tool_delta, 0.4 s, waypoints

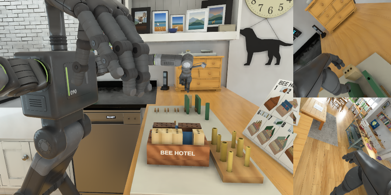R -55 38 268, 0 100 0, 84 0 -54, 96, tips 15 -12 123, 21 106 124, 4 106 125, -13 107 122, -28 104 102. L 271 264 1326, -1 100 -1, -11 -2 -99, 52, tips 15 -14 125, 24 -80 126, 6 -81 125, -10 -40 67, -21 -39 60. Base. Camera 404, -1 23 97, 100 2 0

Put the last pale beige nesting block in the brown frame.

R500500500500500500500 L506478515500501494499i499499500m500501500r500500500l499500500 B500500500
